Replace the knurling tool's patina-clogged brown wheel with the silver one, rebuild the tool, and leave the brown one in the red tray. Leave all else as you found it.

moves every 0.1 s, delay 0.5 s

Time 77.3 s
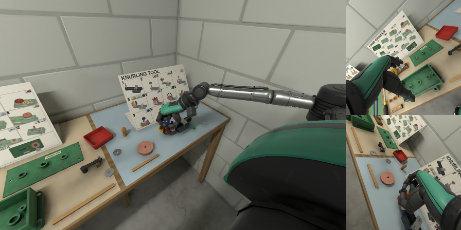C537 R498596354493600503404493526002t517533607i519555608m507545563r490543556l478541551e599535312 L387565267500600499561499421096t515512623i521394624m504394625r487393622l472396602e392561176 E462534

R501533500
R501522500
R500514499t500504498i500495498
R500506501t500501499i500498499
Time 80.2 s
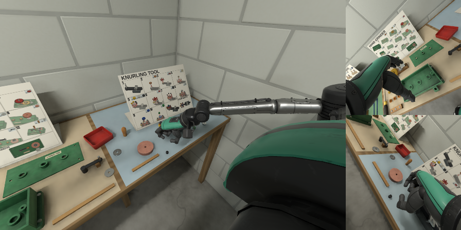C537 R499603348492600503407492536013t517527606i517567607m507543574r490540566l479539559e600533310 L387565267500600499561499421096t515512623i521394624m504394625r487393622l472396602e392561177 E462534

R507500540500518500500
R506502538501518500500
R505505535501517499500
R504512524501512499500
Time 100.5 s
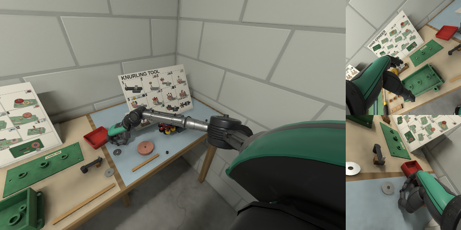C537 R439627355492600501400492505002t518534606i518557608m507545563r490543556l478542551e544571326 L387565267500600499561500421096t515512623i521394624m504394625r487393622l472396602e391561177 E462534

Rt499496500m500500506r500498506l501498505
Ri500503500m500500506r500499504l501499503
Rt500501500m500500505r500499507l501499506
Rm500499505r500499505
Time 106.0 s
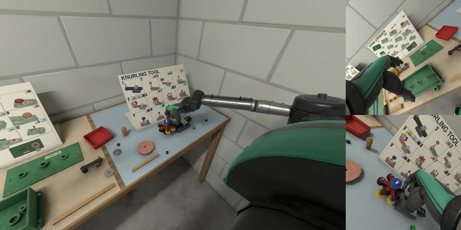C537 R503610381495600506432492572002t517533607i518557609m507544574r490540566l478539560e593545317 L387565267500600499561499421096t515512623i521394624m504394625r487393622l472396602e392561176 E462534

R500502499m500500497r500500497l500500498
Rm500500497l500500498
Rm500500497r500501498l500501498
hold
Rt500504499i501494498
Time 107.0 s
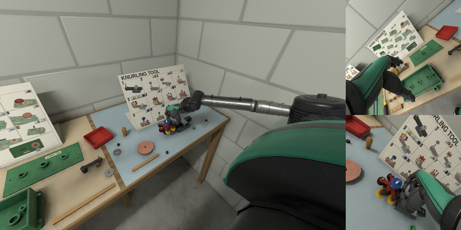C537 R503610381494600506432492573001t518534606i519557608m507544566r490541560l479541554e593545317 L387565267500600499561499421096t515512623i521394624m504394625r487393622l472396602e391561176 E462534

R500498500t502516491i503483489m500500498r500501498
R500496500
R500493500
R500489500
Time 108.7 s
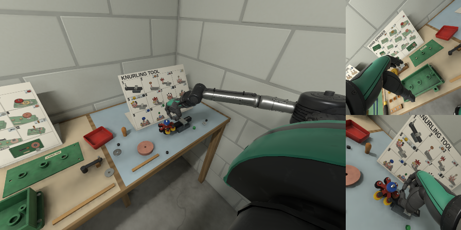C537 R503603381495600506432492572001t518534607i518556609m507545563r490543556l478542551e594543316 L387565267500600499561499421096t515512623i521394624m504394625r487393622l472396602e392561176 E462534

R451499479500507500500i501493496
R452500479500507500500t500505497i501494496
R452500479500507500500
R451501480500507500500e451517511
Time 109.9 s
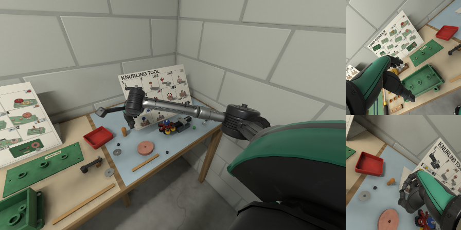C537 R452600359497600507453492588001t517534607i519556608m507545563r490543556l478542551e549565329 L387565267500600499561499421096t515512623i521394624m504394625r487393622l472396602e392561176 E462534

R501520500
R501514500t500503498i501496498
Rt500501499i500499499
R500502500t500499500i500501500
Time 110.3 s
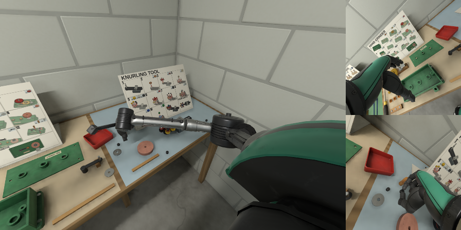C537 R447619357497600507455492589001t517534607i519556608m507545563r490543556l478542551e546571326 L387565267500600499561499421096t515512623i521394624m504394625r487393622l472396602e392561176 E462534

Rt500498501i500501500
Rt500497501i500502500
Rt500497501i499502500
Rt500494500i499507500m500500502r500499501l500499501
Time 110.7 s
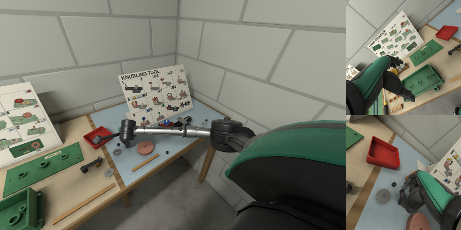C537 R447627357496600507454492589001t517534606i519556608m507545563r490543556l478542551e546573325 L387565267500600499561499421096t515512623i521394624m504394625r487393622l472396602e392561176 E462534

Rt500493500i499509500m500499506r500497503l500500503
Rt500497499r500498506l500499504
Rm500500506l501497504
Rm499500506r500500503l501498504
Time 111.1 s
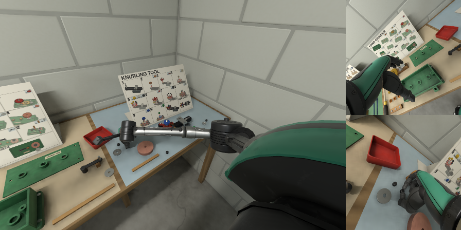C537 R447627357496600507454492589004t517532607i518558608m507545563r490543556l478542551e546574324 L387565267500600499561499421096t515512623i521394624m504394625r487393622l472396602e392561176 E462534

Rr500500502l501499503
Rr500500502
Rm500500501r500500502l500500502
Rr500500502
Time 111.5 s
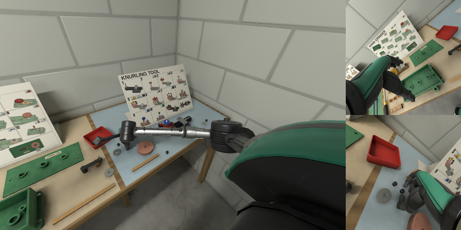C537 R447627357496600507454492589014t517526607i517567608m507544568r490540561l478541555e546574324 L387565267500600499561499421096t515512623i521394624m504394625r487393622l472396602e392561176 E462534

R500497500r500500502
R500485500
R500470500
R500455500
R502448500500501499500e500482510
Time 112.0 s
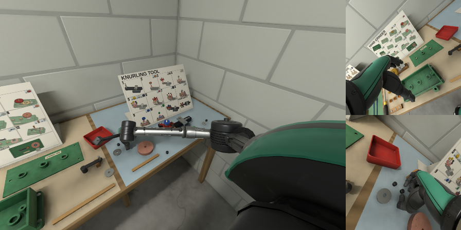C537 R447627357496600507454492589014t517527606i517568608m506543574r490540565l478539559e546574324 L387565267500600499561499421096t515512623i521394624m504394625r487393622l472396602e392561176 E462534

R508448502500503499500e504480510
R517455504500505500500
R531471508500511500500
R542486510499516499500
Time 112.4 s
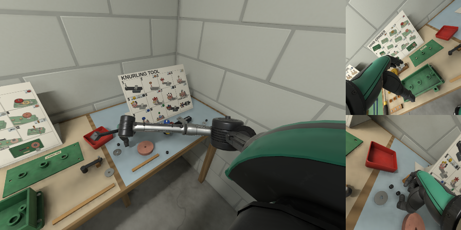C537 R448617357496600507455492589014t517527606i517568608m506543574r490540566l478539559e547571326 L387565267500600499561499421096t515512623i521394624m504394625r487393622l472396602e392561176 E462534

R548496512499519499500
R551499513500520500500
R552500513500521500500
R552501513500520499500e531489495
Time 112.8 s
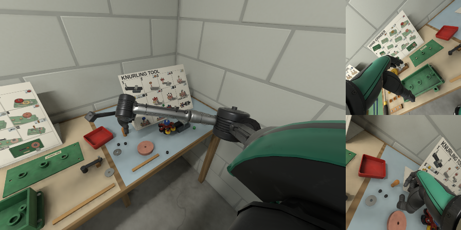C537 R452600358496600508459491591014t517527606i517568608m506543574r490540566l478539559e549565329 L387565267500600499561499421096t515512623i521394624m504394625r487393622l472396602e392561176 E462534

R552501513500520499500
R552500513500520499500
R551501512500520499500
R547503512500519499500
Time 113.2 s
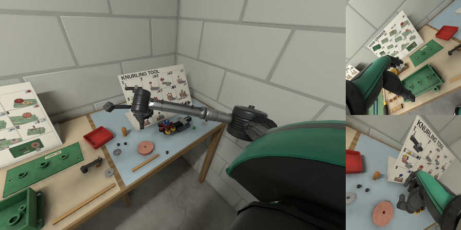C537 R475598364498600508489492599014t517527606i517568608m506543574r490540566l478539559e563562328 L387565267500600499561499421096t515512623i521394624m504394625r487393622l472396602e392561176 E462534

R534512508500513500500
R518519505500506500500
R507516502
R502506501500501499500
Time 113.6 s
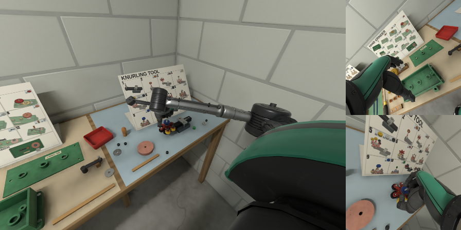C537 R496598369501600508517492598014t517527606i517568608m506543574r490540566l478539559e575557325 L387565267500600499561499421096t515512623i521394624m504394625r487393622l472396602e392561176 E462534

hold
hold
hold
R501506499
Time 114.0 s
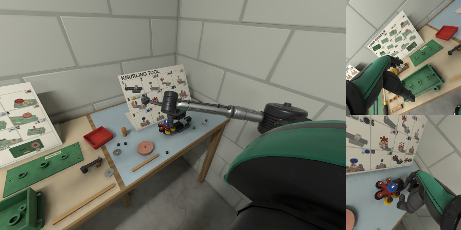C537 R505603372502600508528492596014t517527606i517568608m506543574r490540566l478539559e580556323 L387565267500600499561499421096t515512623i521394624m504394625r487393622l472396602e391561176 E462534

R501513499500501500500t500503500i500497499
R501515499t500501500i500498499
R500512500t501503499i501496498m500500499r500501498l501500499
R501507503500497500500t500503500i500497500m500500501r500501500l501500500
R502503506500492500500t500501500i500499500m500500501
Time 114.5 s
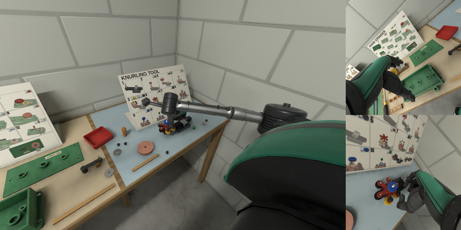C537 R505604372502600508529491595014t517527606i517568608m506543574r490540566l478539559e580557323 L387565267500600499561499421096t515512623i521394624m504394625r488393622l472396602e392561176 E462534

R502500507500486500500t500500501i500499501r500500501l500500501
R501499507500482500500t500499500i500499500
R500499507500480501500t500502499i500497499m500500498r500500499l500500499
R500500507500480501500t500503499i500497499m500500497r500500497l500500497
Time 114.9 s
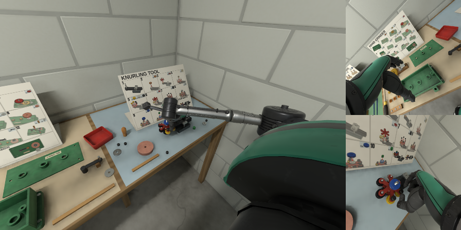C537 R506609372502600508529492595010t517529606i518565607m506543573r490540565l479539559e580558322 L387565267500600499561499421096t515512623i521394624m504394625r487393622l472396602e392561176 E462534

R499500507500480500500t501504499i501496499m500500497
R499499507500480500500m500500497r500500497l501500497
R498499507500479501500t500501500i500502501m500500502r500500502l500500502
R498499507500479501500t499499501m500500502r500500502l500500502
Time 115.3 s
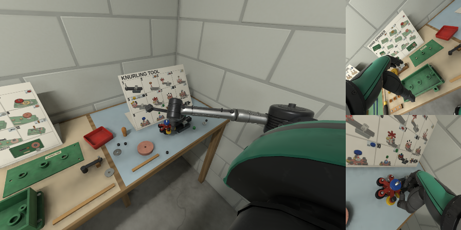C537 R506610374502600508513492599009t517529606i518564608m506543574r490541566l479539560e584555321 L387565267500600499561499421096t515512623i521394624m504394625r487393622l472396602e392561176 E462534

R497500506500480501500
R497500506500481500500t500499501m500501502r500500502l500500501
R498500505500484500500
R498500504500488501500
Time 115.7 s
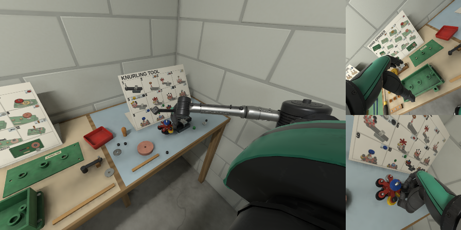C537 R505610377500600508484492598004t518532605i519560607m506543570r490541563l479539557e589550319 L387565267500600499561499421096t515512623i521394624m504394625r487393622l472396602e392561176 E462534

R499500502500494501500
hold
hold
hold
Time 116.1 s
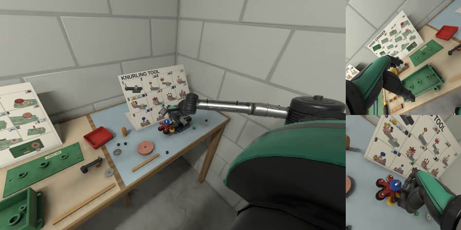C537 R504610380497600508454492588007t517531606i518563608m506543573r490540566l478539559e592546317 L387565267500600499561499421096t515512623i521394624m504394625r487393622l472396602e391561176 E462534

Rt500501501
hold
Rt500501500
hold
R500500500500499500500t500500499i500497500
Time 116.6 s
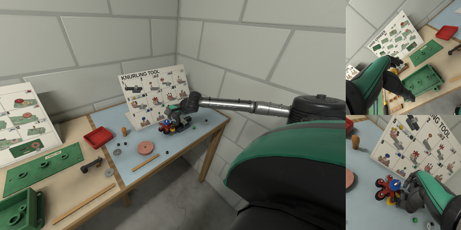C537 R504610380496600507447491585007t518531607i518563608m506544574r490540566l478539559e592546317 L387565267500600499561499421096t515512623i521394624m504394625r487393622l472396602e392561176 E462534

R500501499500497500500i500495500
R501502497499495500500i500495500
R501502497499496500500i501495500
Ri501495500
Rt500502500i500499499r500500499
Rt500503499i500499498m500500498r500500497l501500498
Rt500502499m500500497
Rt500502499i500498499m500500497r500500497l501500497
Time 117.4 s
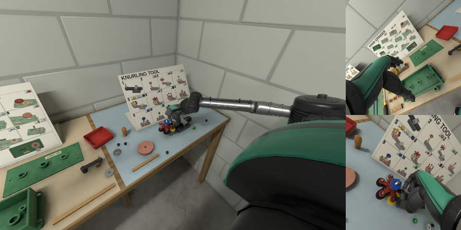C537 R504610380495600506443492582005t518531606i518559608m506544574r490540566l478539559e593545316 L387565267500600499561499421096t515512623i521394624m504394625r487393622l472396602e392561176 E462534

R500501501m500500497r500500497
Rm500500497r500501498l500501498
R500502500r500501498
R500503500i500497499
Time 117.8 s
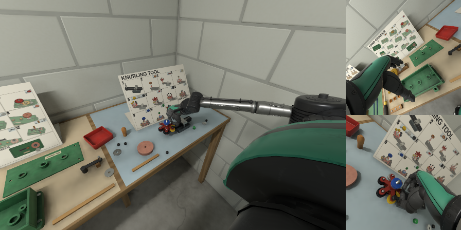C537 R504610380495600506443492582003t518533606i519557607m506544573r490540564l479539558e593545316 L387565267500600499561499421096t515512623i521394624m504394625r487393622l472396602e392561176 E462534

Rt500502499m500500499l500500499
Rm500500498r500501499
hold
Rr500500499
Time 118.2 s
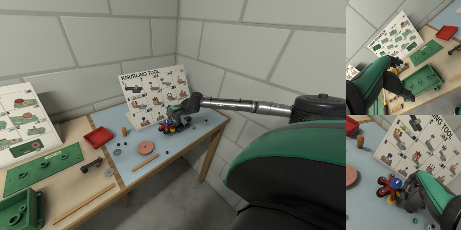C537 R504610380495600506443492582002t518533606i519557607m506544569r490541561l479540555e593545316 L387565267500600499561500421096t515512623i521394624m504394625r487393622l472396602e392561177 E462534

Rt500503498i501495498
Rt501508496i502491496
Rt502514493i503486492m500500499r499501499l500501499
Rt502515492i503485491m500501498r499501498l500501498
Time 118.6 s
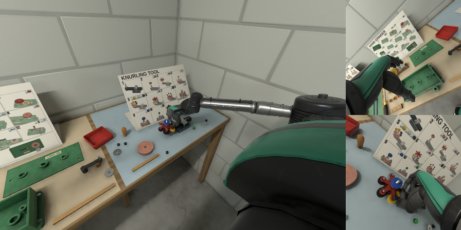C537 R504611380495600506443492582002t518534606i518557607m506544567r490542560l479540554e593545317 L387565267500600499561500421096t515512623i521394624m504394625r487393622l472396602e391561177 E462534

Ri503484491m500501497r500501497
R500500500t501516491l500501498
R500498500r500501498
R500496500m500500499
R500493500t502514492i503486492
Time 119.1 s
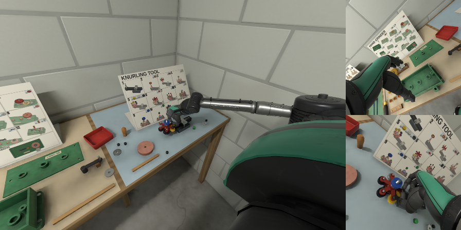C537 R504611380495600506443492582002t518534606i519557608m506544566r490542559l478541554e593545316 L387565267500600499561500421096t515512623i521394624m504394625r487393622l472396602e391561176 E462534

R500489500t501510494i502490494m500500499l500500499
R501486500t501508495i502492495
R500483500t501510494i502491493
R500486499t501509495i502492494
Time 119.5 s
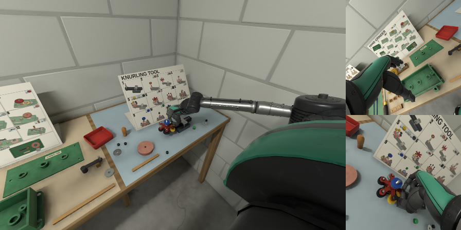C537 R504610380495600506443492582002t517534607i518557608m506545563r490543556l478542551e593545316 L387565267500600499561499421096t515512623i521394624m504394625r487393622l472396602e392561176 E462534

R500491500t500507496i501493496
hold
hold
hold
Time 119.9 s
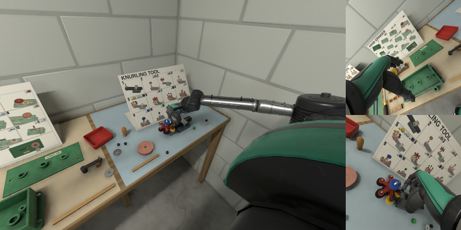C537 R504606380495600506443492582002t518534607i519556609m506545562r490543556l478542550e594543316 L387565267500600499561499421096t515512623i521394624m504394625r487393622l472396602e392561176 E462534

R509500492i501494496
R518501484500501500500t500505497i501495497
R528503476500503500500t500504498i501496498
R532506473500503500500t500503498m500500501l501500501
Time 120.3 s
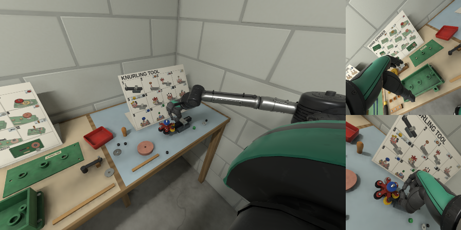C537 R504603380495600506443492582002t517534607i518556608m506545562r490543556l478542550e594543316 L387565267500600499561499421096t515512623i521394624m504394625r487393622l472396602e392561176 E462534

R530517474500503500500i500497498m500500502r500499501e516475480
R524528479l501499502e508489488
R514538488t500502498r500499501
R506543495499500499500m500499502r500500502l500499502
